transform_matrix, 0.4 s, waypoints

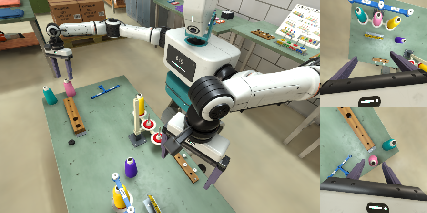R 601 -481 873, 12 13 -98, 73 -68 0, 66. L 409 390 1048, 0 0 -100, 34 -94 0, 128. Base. Camera 610 525 1499, -42 -58 -70, -84 53 6
right matrix: 0.667 0.735 0.121 0.601 0.724 -0.678 0.128 -0.481 0.176 0.002 -0.984 0.873; gripper: 0.066
left matrix: 0.940 0.341 0.000 0.409 0.341 -0.940 0.000 0.390 0.000 0.001 -1.000 1.048; gripper: 0.128
base: 0.000 0.000 0.000

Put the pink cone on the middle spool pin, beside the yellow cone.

right matrix: 0.667 0.735 0.120 0.602 0.724 -0.678 0.128 -0.481 0.176 0.001 -0.984 0.815
left matrix: 0.940 0.341 0.000 0.410 0.341 -0.940 0.000 0.390 0.000 0.001 -1.000 1.048
